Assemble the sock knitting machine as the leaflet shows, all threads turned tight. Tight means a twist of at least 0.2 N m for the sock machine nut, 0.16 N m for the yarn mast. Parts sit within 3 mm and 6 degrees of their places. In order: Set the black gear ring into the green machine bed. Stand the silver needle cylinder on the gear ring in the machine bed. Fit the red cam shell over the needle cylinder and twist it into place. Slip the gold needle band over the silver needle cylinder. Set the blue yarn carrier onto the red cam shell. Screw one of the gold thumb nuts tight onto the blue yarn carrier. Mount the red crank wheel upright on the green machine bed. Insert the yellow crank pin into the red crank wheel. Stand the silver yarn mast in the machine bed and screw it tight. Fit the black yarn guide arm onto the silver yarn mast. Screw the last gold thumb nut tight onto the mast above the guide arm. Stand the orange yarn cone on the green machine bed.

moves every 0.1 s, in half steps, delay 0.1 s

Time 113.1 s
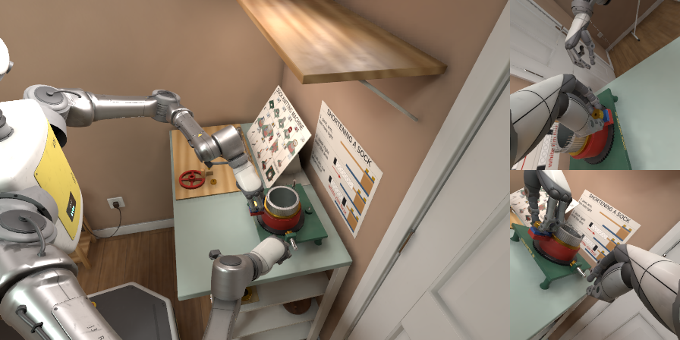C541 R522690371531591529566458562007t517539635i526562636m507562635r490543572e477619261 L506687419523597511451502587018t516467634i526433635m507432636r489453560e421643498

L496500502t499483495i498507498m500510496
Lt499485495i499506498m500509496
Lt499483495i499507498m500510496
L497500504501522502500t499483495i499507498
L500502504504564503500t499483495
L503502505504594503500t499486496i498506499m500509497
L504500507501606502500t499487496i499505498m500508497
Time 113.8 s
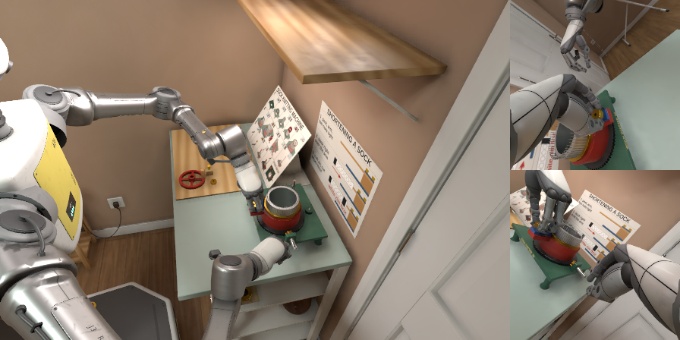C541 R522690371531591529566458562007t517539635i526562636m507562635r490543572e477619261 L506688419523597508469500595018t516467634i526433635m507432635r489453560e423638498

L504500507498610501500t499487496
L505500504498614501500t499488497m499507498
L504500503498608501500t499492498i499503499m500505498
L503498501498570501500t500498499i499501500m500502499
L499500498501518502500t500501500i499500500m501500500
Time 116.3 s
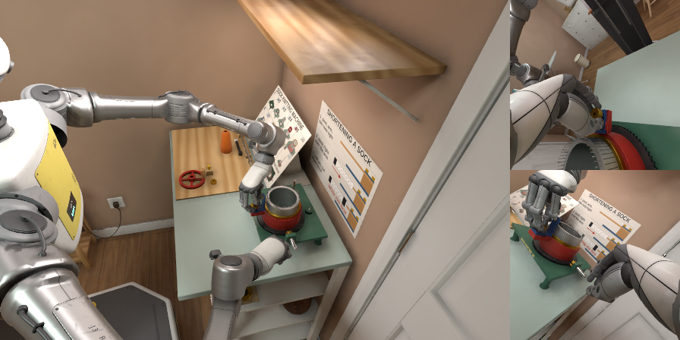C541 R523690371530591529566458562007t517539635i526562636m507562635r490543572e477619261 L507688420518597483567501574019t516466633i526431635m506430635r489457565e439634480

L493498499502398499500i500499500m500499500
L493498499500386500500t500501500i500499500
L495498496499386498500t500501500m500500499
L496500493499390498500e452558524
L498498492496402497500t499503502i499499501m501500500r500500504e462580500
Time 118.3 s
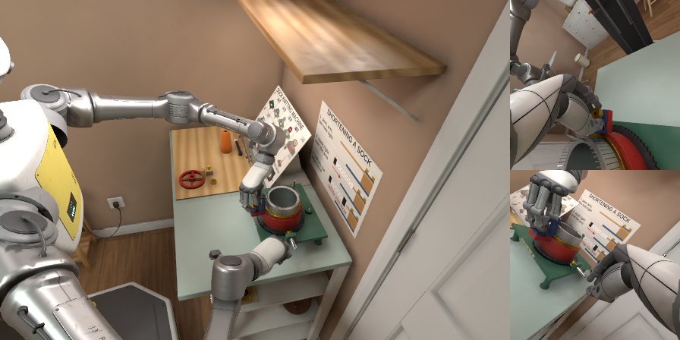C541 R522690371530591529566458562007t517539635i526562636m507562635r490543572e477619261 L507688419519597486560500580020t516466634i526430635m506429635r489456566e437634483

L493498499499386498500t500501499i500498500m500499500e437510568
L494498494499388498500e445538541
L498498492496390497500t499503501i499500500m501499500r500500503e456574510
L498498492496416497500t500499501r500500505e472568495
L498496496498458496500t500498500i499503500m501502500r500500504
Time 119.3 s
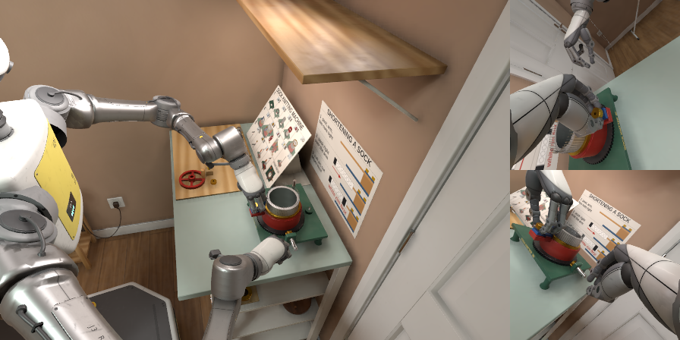C541 R522690371531591529566458562007t517539635i526562636m507562635r490543572e477619261 L506688419521597512451500587017t516464633i526431635m506430634r489456568e421647495

Lt501481493m500508497r500500497
Lt501482493i499510497r500499497
Lt501483494i499509497m499507497r500499497
Lt501483494m500507498r500499497
Lt500485495i498508498m500506498
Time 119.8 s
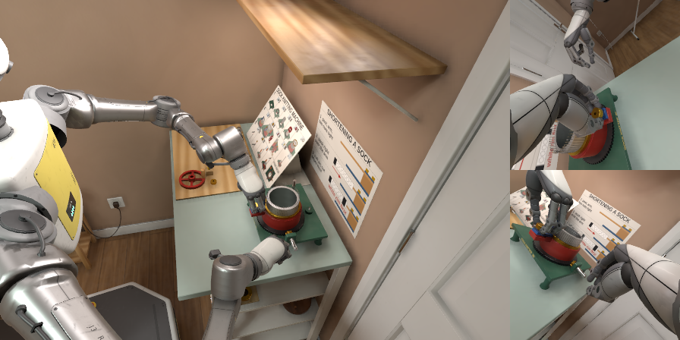C541 R522690371531591529566458562007t517539635i526562636m507562635r490543572e477619261 L506688419521597512451500587018t516465633i526430635m507430634r489455563e421647495

Lt500485495r500499498
L496498502500502500500t500485495
L497498504500532500500t500485495r500499499
L497500506501576502500t500486496
L499500510501604502500t500484495e541442487
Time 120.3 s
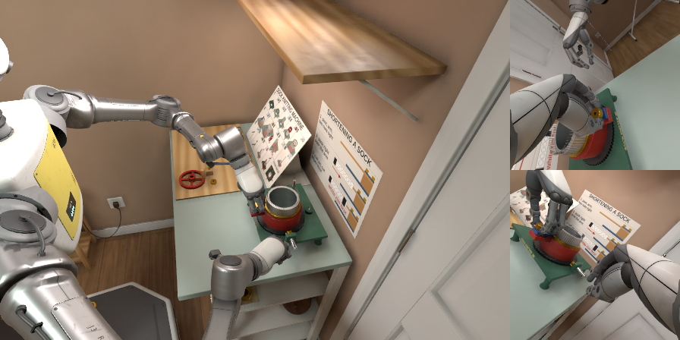C541 R522690371531591529566458562007t517539635i526562636m507562635r490543572e477619261 L506688419522597512453500588018t516465633i525430635m507430634r489454561e422645496

L500500509500616500500t500482494i499510497m500508497
L501500506498618501500t501479492i499512496m500509496
L500498504498620501500t501480492
L499498503499592503500t500490497i499505499m500504499
L497498499499546503500t500501500i499499500m500500501
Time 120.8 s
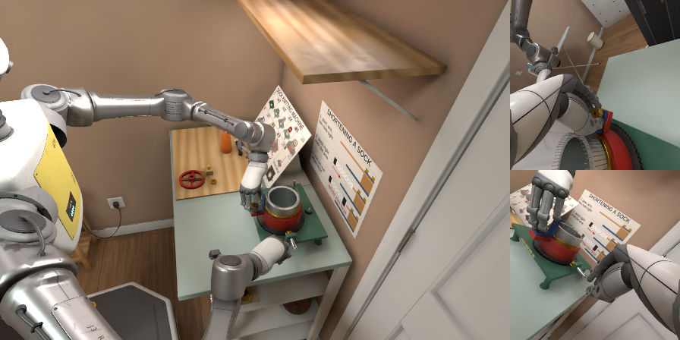C541 R522690371531591529566458562007t517539635i526562636m507562635r490543572e477619261 L507688420522597487552499586017t516464633i526431635m507430634r489454560e435635485

L493498499501484502500m500499500
L491500500503426501500i500499500m500499500
L491500500502394499500t500499500i500499500m500499500e435518578
L495498498500386500500t500500499m500499500e436512571
L494498494499386498500t500501500i500499500e444528548
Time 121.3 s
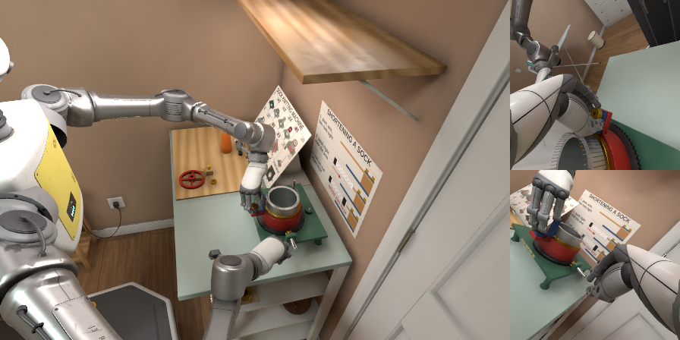C541 R522690371531591529566458562007t517539635i526562636m507562635r490543572e477619261 L507688420523597494531499595022t516466633i526428635m507427635r489454560e431636490

L496500493499386498500t500501500e451566519
L496498493498406496500t500501501i500499500m500499500r500503511e467572497
L498496496497446495500t500498500i500502500m500502500
L499496498498482496500t501483495i499509498m500509497r500501506
Lt503470488i498517495m499516494r500499498
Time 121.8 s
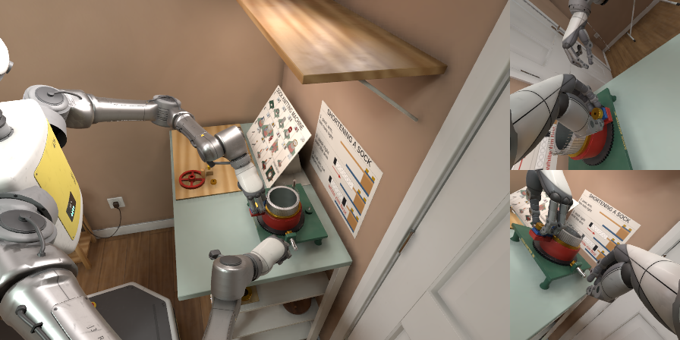C541 R522690371531591529566458562007t517539635i526562636m507562635r490543572e477619261 L506688419521597512454499589024t516467633i526427635m507426635r489456566e422647495

L496500502500522500500t503471488r500500497
L496500505500562500500t503471488i498515495m499513495r500500497
L498500508500596500500t503471488m500513495r500500497e536442494
L500500509500612500500t503472488
L499500507500618500500t502474489m500513495r500499497
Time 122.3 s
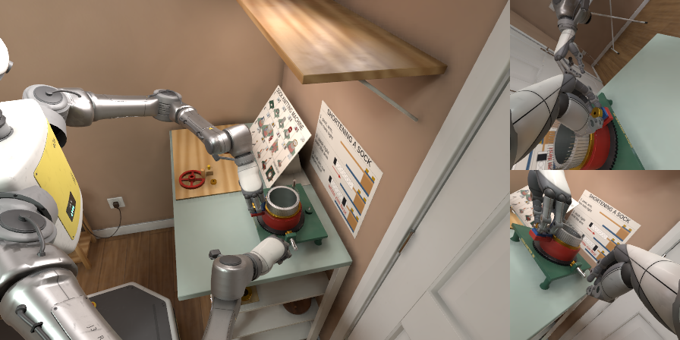C541 R522690371531591529566458562007t517539635i526562636m507562635r490543572e477619261 L507688419524597504486499599017t516463633i526430635m506430634r489456566e424640496

L500498504498620501500t502476490i498513496m500512495r500499497
L499498503499604503500t501485495i498508498m500507497r500500499
L498498501501562502500t500497500i500501500m500501500r500501501
L496498500503504501500t500500499i500499500m500499500r500501502
L493500499503442501500t500500499
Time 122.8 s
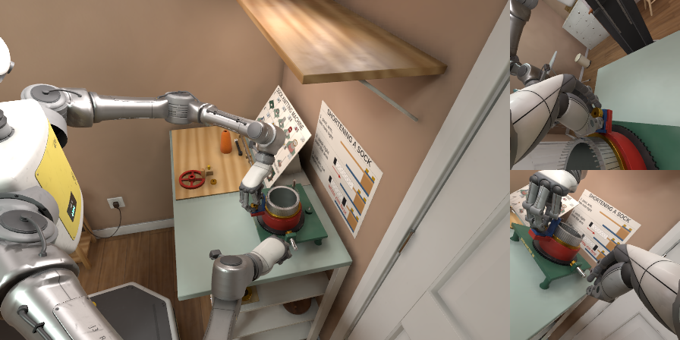C541 R523690371530591529566458562007t517539635i526562636m507562635r490543572e477619262 L507688420518597483567500574018t516464633i526430635m506430634r489456563e439634480

L491500500501402502500i500499500m500499500
L493500499500386500500t500499500i500499500m500499500
L494498497499384498500
L496498493499386498500e449554527
L496496493498396496500t499503501i499499500m500499500r500500507e462574500
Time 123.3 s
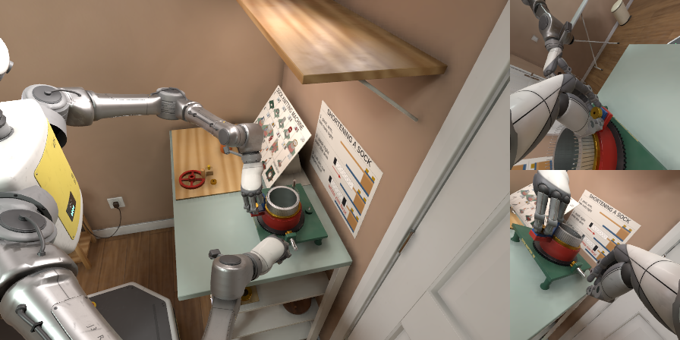C541 R522690371531591529566458562007t517539635i526562636m507562635r490543572e477619261 L507689420523597502498498600022t516465633i526427635m506427635r489456564e426638495

L497496495497434495500i499500500e477556492
L498498496498474496500t501487496i498507498m500506498r500500504
L498500501t503472490i498514496m500514495r500499497
L496500502500510500500t504465484i498518494m500517493r500500497
L497500504500548500500t503467485r500500497
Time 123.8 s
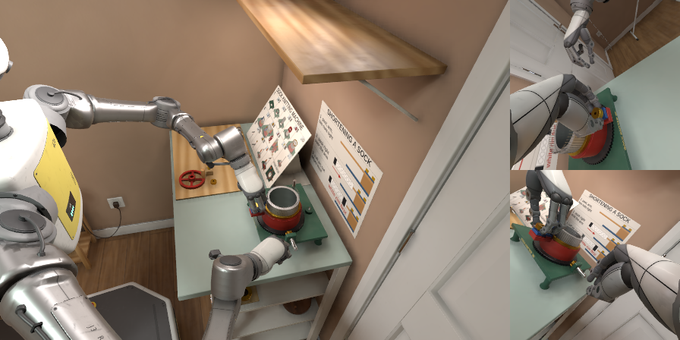C541 R522690371531591529566458562007t517539635i526562636m507562635r490543572e477619261 L506688419521597512451500587018t516464633i525429634m506430634r489456569e421648495

L498500508500588500500t503471487i498516495m499514495r500500497e530444500
L499500510500610500500t502478492i498513497m499511497
L500500509500618500500t502477491i498514496m500512496r500499497
L501500506500620500500t502476490i498515496m500513495r500499497
L500500504499612503500t501481493i498512497m500510496r500500498
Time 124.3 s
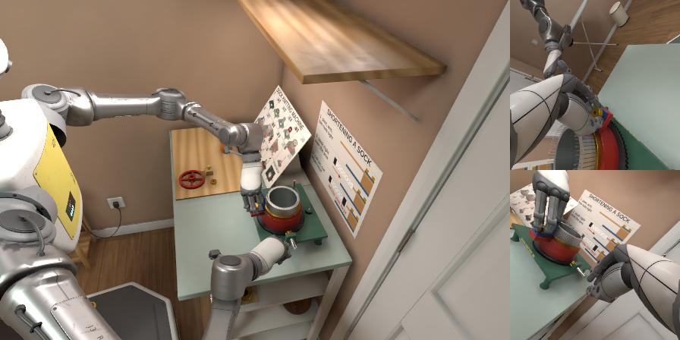C541 R522690371531591529566458562007t517539635i526562636m507562635r490543572e477619261 L507688420524597495521499598017t517463633i526429635m506429634r489456565e429638492

L498498501499574503500t500493498i499504499m500503499r500501501
L496498500501524502500t500500499i500499500m500499500
L493500499503460501500t500500499r500500502
L493500499503410501500t500499500i500498500m500499500
L493500499502388499500t500499500m500499500
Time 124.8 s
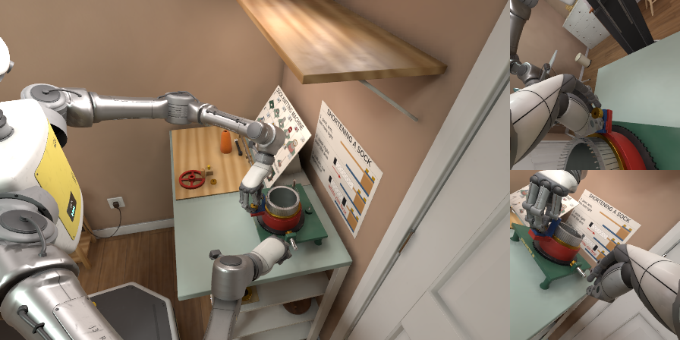C541 R523690371530591529566458562007t517539635i526562636m507562635r490543572e477619262 L507688419520597486559500581021t516465633i526428635m506428635r489456564e437635483

L494498497499384498500i500498500m500499500
L493498492499386498500e444544539
L495496491498390496500t499504501m501499500r500501506e456572508
L498496492498422496500t500493498i499505499m501504499r500501505
L498496496498462496500t502478492i498512497m500511496r500500502
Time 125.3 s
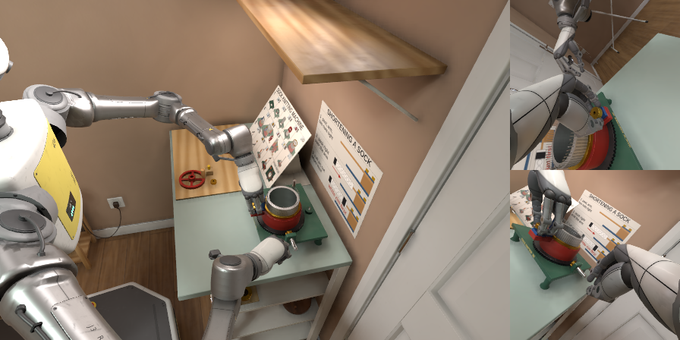C541 R522690371531591529566458562007t517539635i526562636m507562635r490543572e477619261 L506689419522597510466498594023t516466633i526426635m506427635r489456566e423645495

Lt504465484i497518494m499517493r500500497
Lt504467485
Lt503468485i498517495m500515494r500500497
Lt503468486r500500497
L498498501500502500500t503470487i498516495m500514494
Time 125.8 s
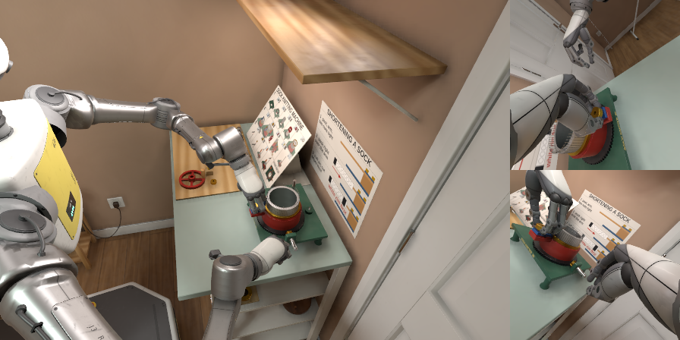C541 R522690371531591529566458562007t517539635i526562636m507562635r490543572e477619261 L506688419521597512451500587017t516463633i525429634m506430634r489456566e421649495

L497498504500536500500t502472488i498514495m499513495r500499497
L498500508500578500500t502475490i498513496m499511496r500499497
L499500510500606500500t501478492i499512497m500510497e543446486
L500500509499616503500t501479492i499512497r500499498
L500500504499620503500t501480493i499512497
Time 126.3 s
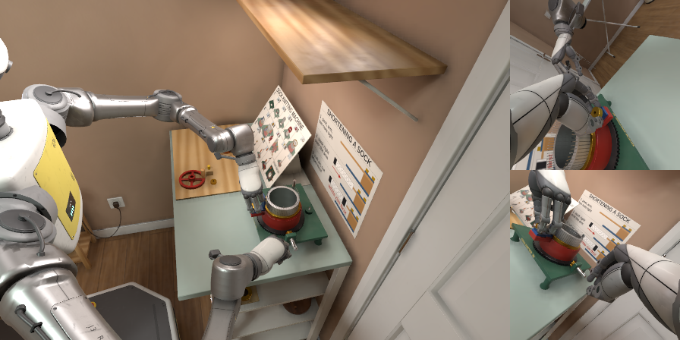C541 R522690371531591529566458562007t517539635i526562636m507562635r490543572e477619261 L507688420525597503493499600017t517463633i525428635m506429634r489455562e425641495

L500498504498620501500t500483494i499510497m500509497r500499499
L498498501498588501500t500492498i499504499m500504499
L496498500499542503500t500499500i500499500m500499500r500501501
L495498498501478502500t500499499
L493500499503422501500t500499499i500498500m500498500
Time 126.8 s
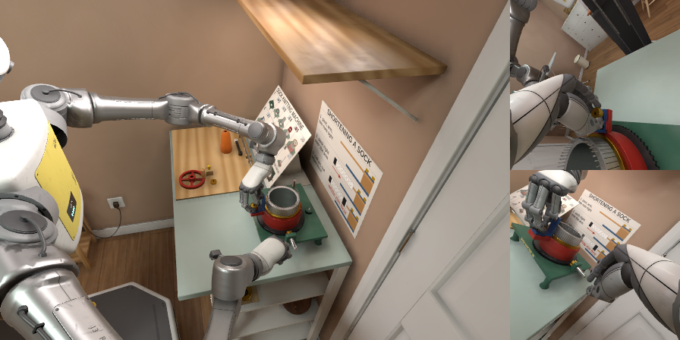C541 R523690371530591529566458562007t517539635i526562636m507562635r490543572e477619262 L507688420518597483567501574019t516465634i525429635m506429635r489455561e439635480

L492500498502392499500t500499499e435518578
L491500496500384500500t500500499i500498500m500499500
L493498492499386498500e442538545
L495498491498388496500e452574512
L498496492495410496500t499506502i500502501m501499501r500501510e467574493
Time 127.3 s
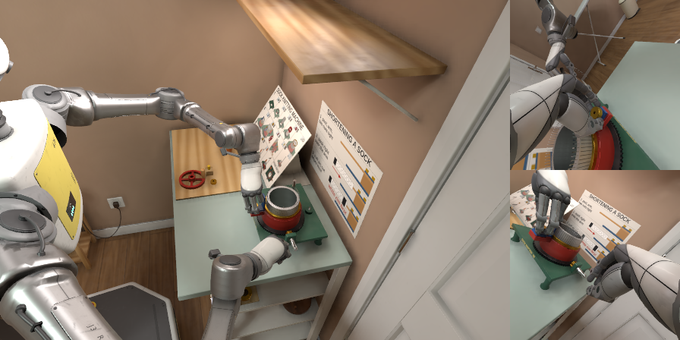C541 R522690371531591529566458562007t517539635i526562636m507562635r490543572e477619261 L506689420523597504490498599023t516465632i526425635m506427635r489455562e425640495

L497496495495452496500i500504501
L499496498498484496500i500504500m501499500
L498500501t500501500i500504499m500501499r500500502
L496500502500524500500t501485496i499507498m499508497r500500499
L497500506503568501500t503471490i498513496m499515495r500500497
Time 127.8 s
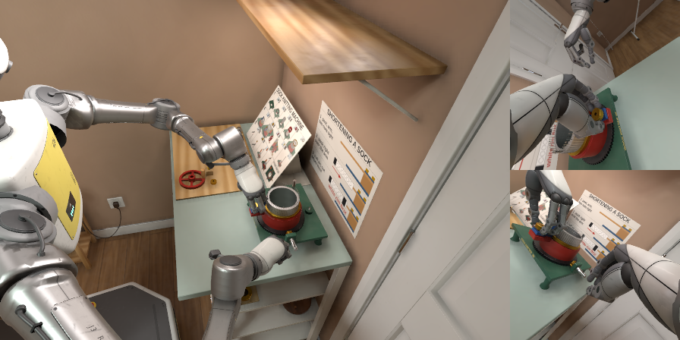C541 R522690371531591529566458562007t517539635i526562636m507562635r490543572e477619261 L506688419521597512451500587027t515471634i526429635m507426635r489457571e421650494

L499498510501600502500t504463484i497518494m499518493r500500497e540438494
L500498509498614501500t503468486i497518493m500515494r500500497e554454466
L501496506498618501500t503470487r500500497
L502496504498620501500t502472488i498517494m500514494r500500497
L500496500498600501500t501484494i499510497m500508497r500500499
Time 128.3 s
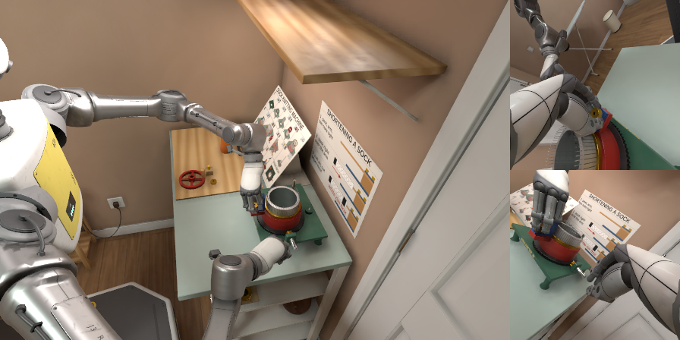C541 R522690371531591529566458562007t517539635i526562636m507562635r490543572e477619261 L507689420524597494528499596017t516464633i525431635m507431634r489457567e430638490

L499496498498558501500t500498500i500501500m500501500r500500502
L496496497500500500500t500500499i500499500m499500500
L495496498503438501500t500500499m500499500
L493498499502396499500i499499500e437518577
L492498498500382500500t500499500m500499500
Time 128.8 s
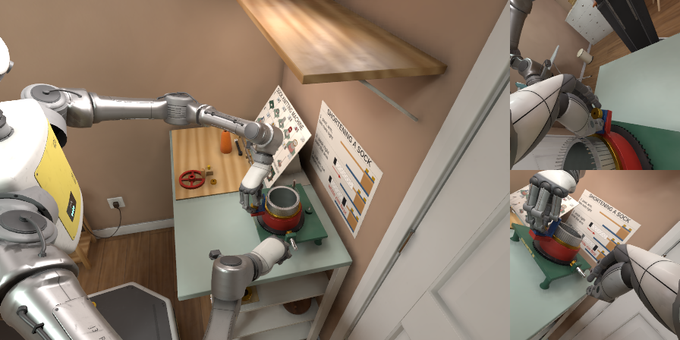C541 R522690371531591529566458562007t517539635i526562636m507562635r490543572e477619262 L507689420520597488553500585021t516467633i526429635m506429635r489457568e435637484

L493498495499382498500i499500500m500500499e440532553
L496500493499386498500t500500501e449570519
L498498492495402496500t499502501i501500500m500499500r500500503e463580495
L499496494495442496500t499501501i501501500m500499501
L499496498t501485496i500508498m500506499r500500501
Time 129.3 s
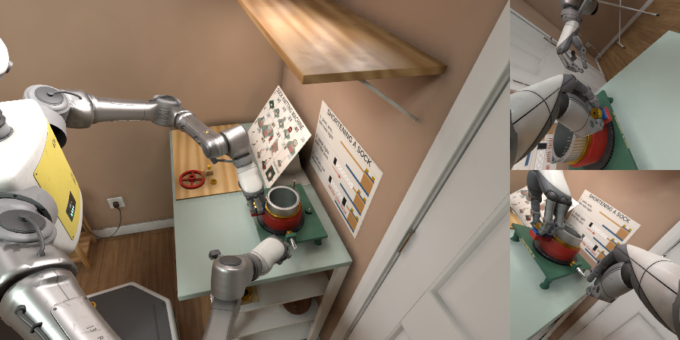C541 R522690371531591529566458562007t517539635i526562636m507562635r490543572e477619261 L506689419521597510459499591023t516467634i525428635m506427634r489457569e422648495

Lt503470488i498515495m500514495r500500497
L496500502502518499500t504466485i498516495m500515494
L497502506503560501500t503472488i498514495m500511495r500500497
L498500508501598502500t502472489i498516495m499513495r500500497e537440496
L500500509500616500500t502476491i497515496m499512496r500500497
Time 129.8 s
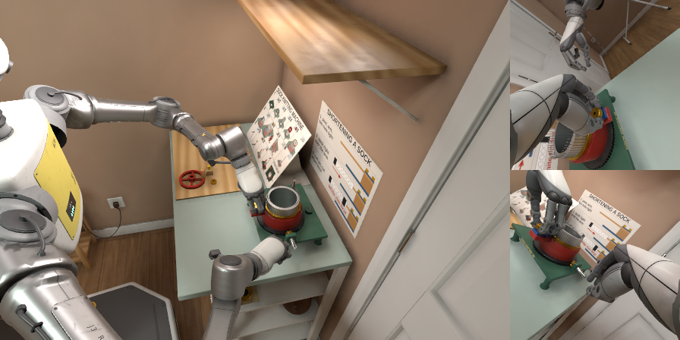C541 R522690371531591529566458562007t517539635i526562636m507562635r490543572e477619261 L506689419523597509467499594017t516463633i526431635m507430634r489457567e422646495

L501500506498620501500t502476491i497514496r500499497
L500498504498620501500t501478492i498513496m500510497r500499497
L499498503499604503500t501487496i499508498m500506498r500500499
L498498501499560503500t500498499i500501499m500501499r500501501
L496498500501504502500t500500499i500499500m500499500r500501502
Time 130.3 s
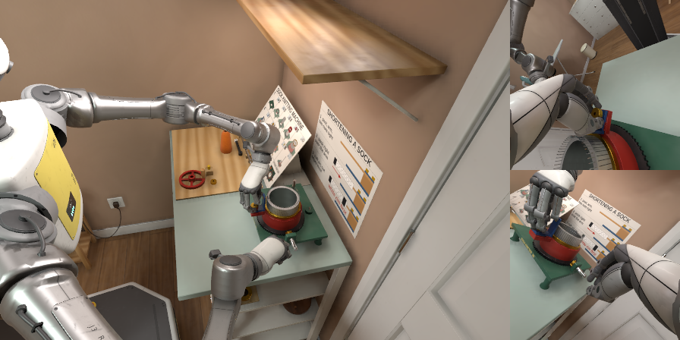C541 R523690371531591529566458562007t517539635i526562636m507562635r490543572e477619261 L507688420520597485561500579017t516464634i526431635m506430634r489456563e437636482

L493500499503442501500i500499500
L493500499502402499500t500499500i500499500m500499500
L492500498502384499500t500499500i500499500m500499500
L495498496499382498500t500501500i500498500m500499499
L496498493499384498500
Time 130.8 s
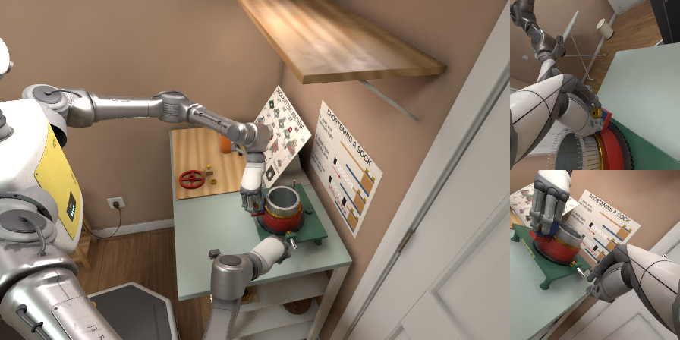C541 R522690371531591529566458562007t517539635i526562636m507562635r490543572e477619261 L507689420523597497517499599021t516466633i526428635m506427635r489457565e429639492

L498498492496398497500t500501501i499499500m501499500r500500507
L496498493497438495500t500494499i499504499m501502500r500500506
L496498497498476496500t502479493i498511497m501509497r500499502
L498498501t504466485i498518495m500516494r500500497
Lt503470487i498515495m499513495r500500497
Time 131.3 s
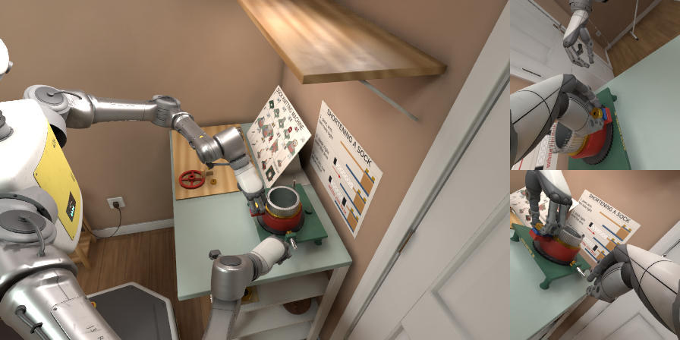C541 R522690371531591529566458562007t517539635i526562636m507562635r490543572e477619261 L506688419521597512451500587019t516464633i525429635m507428634r489457570e421647495

Lt503469486i498515495m499514495r500500497
Lt503470487m499513495r500500497
Lt502472488i498513496m500512496
Lt502474489m500511496r500499497
L498498501500502500500t502477491i498511497m500509497r500499497
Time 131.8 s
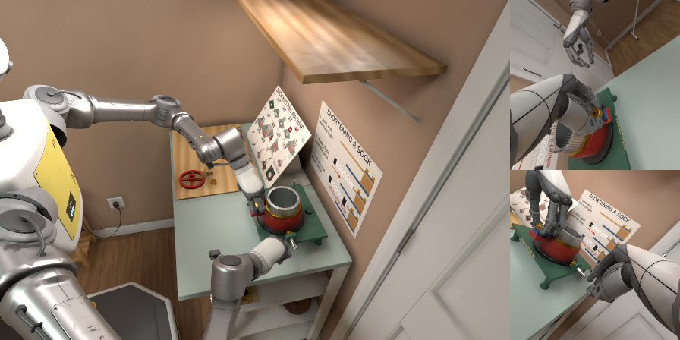C541 R522690371531591529566458562007t517539635i526562636m507562635r490543572e477619261 L506689419521597512451500587017t516463633i526431634m506430634r489456565e421647495

L497500504500534500500t501479492i498510497r500499497
L499500507500574500500t501480492i498509497m500508497r500499498
L500500509500602500500t501481493r500499498
L500500509501610502500t501482493m501507497r500499499
L501500506499614503500t501481493i499511497m500509497r500499499
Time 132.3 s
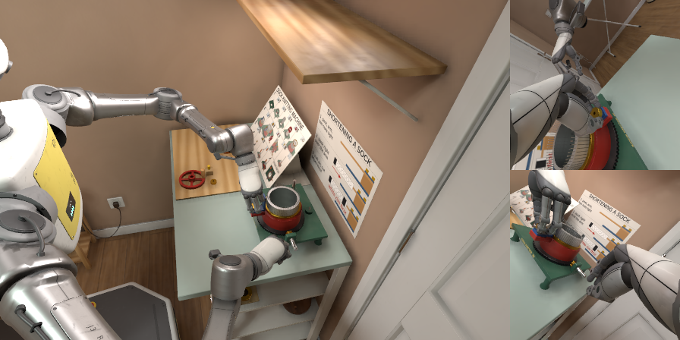C541 R522690371531591529566458562007t517539635i526562636m507562635r490543572e477619261 L507689420525597503492499600017t516463633i525430635m506429634r489455561e425638496

L500498504499618503500t501479492i499512497m500510496
L499498503498596501500t500489496i499506498m500505498
L497498499498552501500t500499500i499500500m501500500r500501500
L493498499501490502500t500501500i499499500m500499500
L492498498503432501500i500499500m500499500
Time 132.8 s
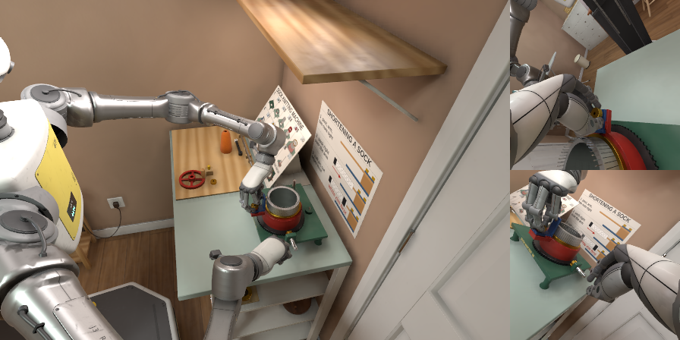C541 R523690371530591529566458562007t517539635i526562636m507562635r490543572e477619262 L507689420518597482568501574019t516464633i525430635m506429634r489454560e439634480

L493500499503396501500i500499500m500499500
L493500499500384500500i500499500
L494500497499386498500
L496500493498390496500e452558524
L498498492498404496500t500502501i500498500m500499500r500502511e465576498
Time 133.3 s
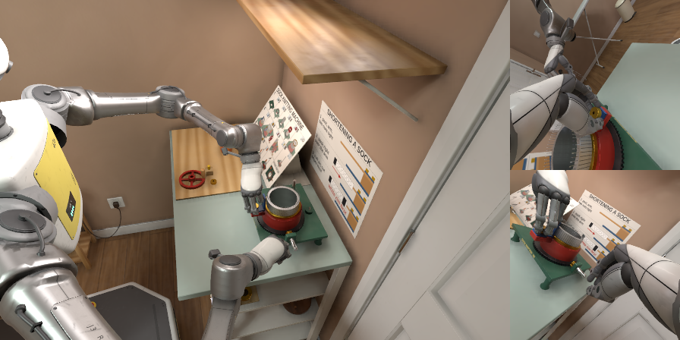C541 R522690371531591529566458562007t517539635i526562636m507562635r490543572e477619261 L506689420523597503494498600022t516465633i525427635m507425635r489455560e426637496

L497496495498440496500t500495499i500503499m500503499r500502510
Lt502480493i499510497m500510497r500500506
L498498501t504467485i498517495m499516494r500499498
L498500501499514498500t503470487i498514496
L498500505500554500500t503469485i498515495m500514494r500500497
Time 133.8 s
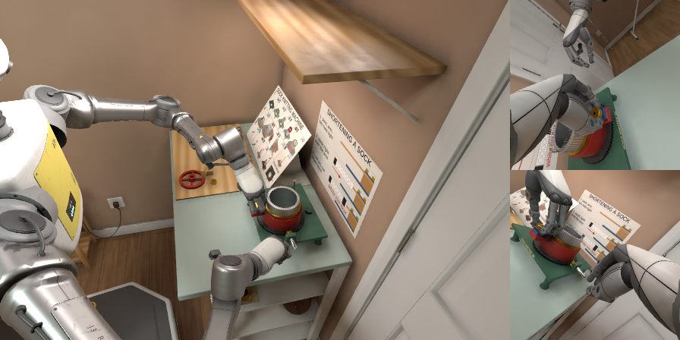C541 R522690371531591529566458562007t517539635i526562636m507562635r490543572e477619261 L506689419521597512451499587017t516463633i525430634m506429634r489456568e421647495

L499500507501590502500t503469485r500499497e532442496
L500500509500608500500t503470486
L501498506498614501500t502472488i498515496r500499497
L500498504498616501500t502473488i498514496m500514495r500499497
L499498503499612503500t501480492i499510497m500510496r500500498
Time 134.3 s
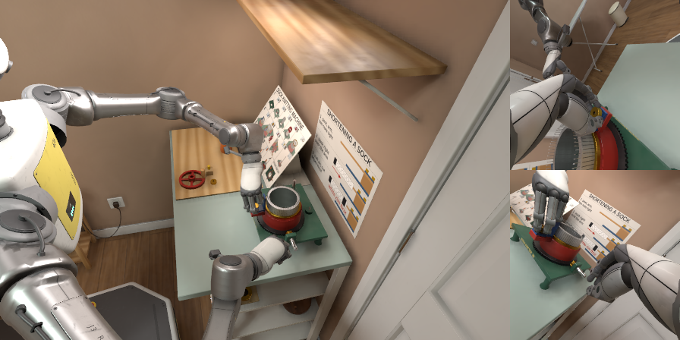C541 R522690371531591529566458562007t517539635i526562636m507562635r490543572e477619261 L507689420525597496521499598017t517462633i525430634m507428634r489455564e429637492

L497498499499574503500t500493498i500503499m500503499r500500501
L495498498501524502500t500499500i500499500m500499500
L493498499503460501500t500500499r500500502
L491500500502412499500t500499499i500499500m500499500
L492500498500388500500i500499500e433516579
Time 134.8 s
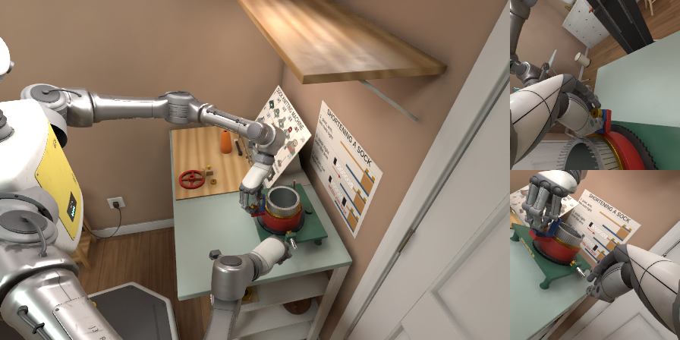C541 R522690371530591529566458562007t517539635i526562636m507562635r490543572e477619261 L507689420520597486559500581020t516465633i526428634m507427634r489455564e437635483

L494500497499384498500
L496498493499388498500i499500500e446546536
L498498492498392496500t499505502i500498501m500499501r500502507e456576508
L497496495496420497500t500494499i499503500m500504499r500502506
L496496497496460497500t502479493i499510498m500510497r500501502
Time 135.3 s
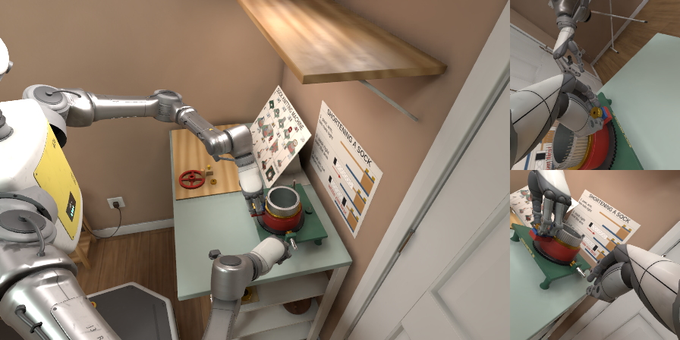C541 R522690371531591529566458562007t517539635i526562636m507562635r490543572e477619261 L506689419522597510467498594023t516465633i525426635m507426635r489455566e423644496

Lt504465484i498518494m499517493r500500497
L501500502499502498500t503471487i498515495m499514494
L500500504500534500500t503470486i498515495m500515494r501500497
L499500507501574502500t503471487i498514496r501499497
L500500509500604500500t502472487r500499497e541442487
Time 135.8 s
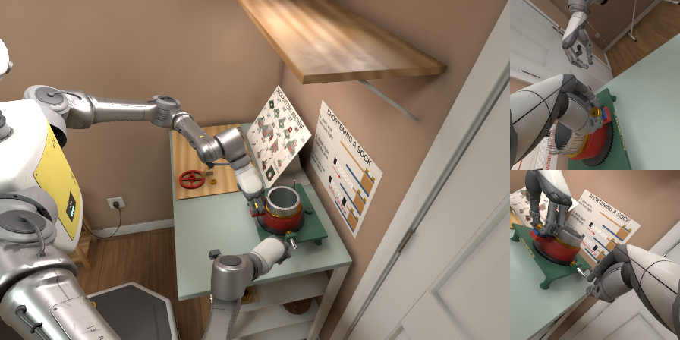C541 R522690371531591529566458562007t517539635i526562636m507562635r490543572e477619261 L506689419522597510458500591016t517462632i525429634m506428634r489456566e422646496

L500500509500614500500t502473488i498513496m499514495r500499497e553462460
L499500507498618501500t502475489i498513496m499513495r500499497
L500498504499620503500t501478491i498512497m500512496
L498498501499594503500t500489496i499505498m501506498r499500500
L496498497498548501500t500500499i501500500m501500500r500501502
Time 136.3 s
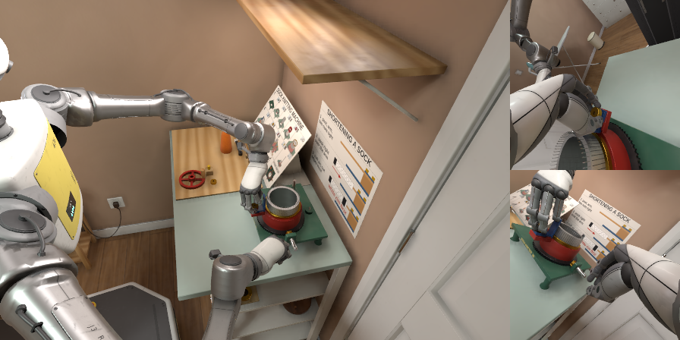C541 R522690371531591529566458562007t517539635i526562636m507562635r490543572e477619261 L507689420522597488551500586017t517462633i525429635m506428634r489455561e435636485

L493498499500486500500t500500499i500499500m500499500
L491498500503428501500t500499500i500499500
L491500500503394501500t500499500i500498500m500499500e435514578
L494500497499384498500i500499500
L494500494499386498500e443526551
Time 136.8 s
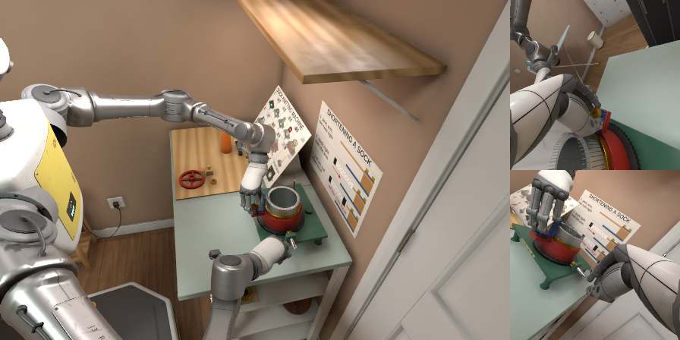C541 R522690371531591529566458562007t517539635i526562636m507562635r490543572e477619261 L507689420522597494532499595021t516464633i526428635m507425635r489456563e432636490

L495498491498390496500e453566518
L498498492498408496500t499503502i500498501m500499501r500501508e466576496
L498496496496446497500t500494499i499503500m500504499r500501507e482550492
L499496498498480496500t502479492i499511497m500511496r500500503
Lt504465484i498519494m499518493r500500497
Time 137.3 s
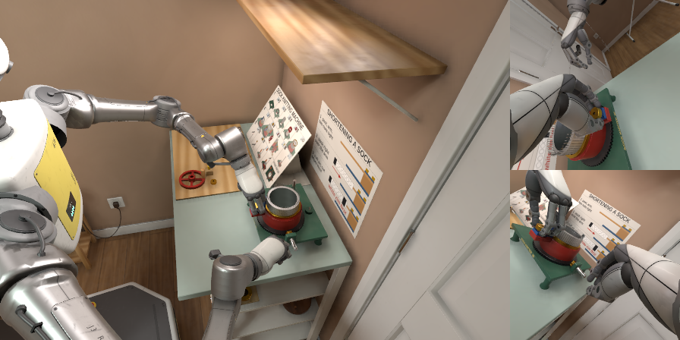C541 R522690371531591529566458562007t517539635i526562636m507562635r490543572e477619261 L506689419521597512454499589024t516466634i526426635m507425635r489457567e421648495

Lt504468485i498515495r500500497
L499498503t503469486m499516494r500500497
Lt503470486m500515494r500500497
Lt503472488m500514495
L499498503500516500500t502474489i499511497m500513495r500499497
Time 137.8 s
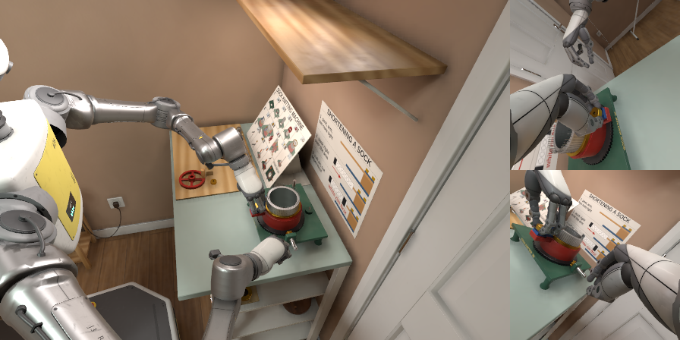C541 R522690371531591529566458562007t517539635i526562636m507562635r490543572e477619261 L506689419522597512451500587017t517462633i525430634m506429634r489456566e421648495

L498500505501558502500t502476490m500512495r500499497
L500500509501594502500t501478492i499509498m500511496e535438497
L501500511500612500500t501480492r500499498e551448473
L500500509498618501500t501480492m500511496e564468443
L500500504498620501500t501482493r500499499
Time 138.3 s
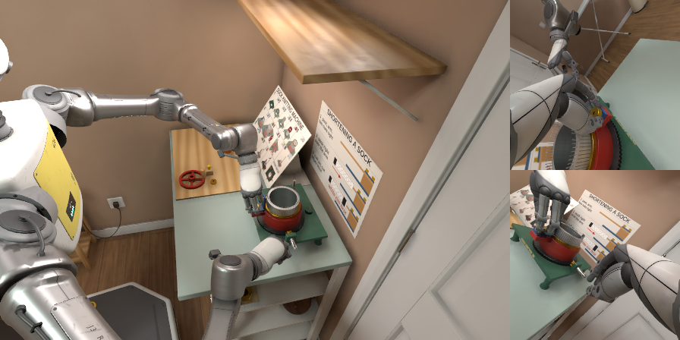C541 R522690371531591529566458562007t517539635i526562636m507562635r490543572e477619261 L507689420525597500504499600017t517462633i526429635m506428635r489455562e427639494

L499498503499608503500t500488496i499506498m500507497
L497498499499568503500t500497500i500501500m500502500
L495498498501514502500t500499500i500499500m500499500r500501501
L492498498500450500500t500499499i500498500
L492500498502404499500t500499499i500498500m500498500e441518572
